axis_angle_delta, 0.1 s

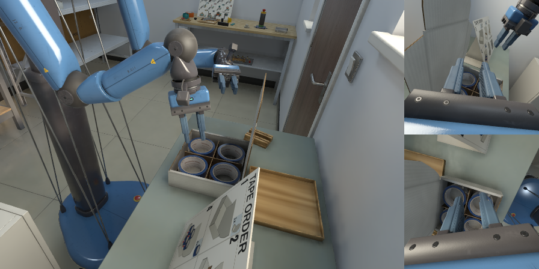R 544 -124 229, 24 -8 -97, -82 -55 -16, 30. L 547 136 258, 46 -88 -13, -89 -46 2, 30. Base. Camera 748 -595 607, -29 75 -59, 91 41 7

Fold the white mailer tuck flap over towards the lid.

right position: 4.5 -0.2 2.8; rotation: 0.85 0.07 -0.52 9.6
left position: 4.2 1.4 3.4; rotation: -0.35 -0.21 -0.91 8.8
base: 0.0 0.0 0.0
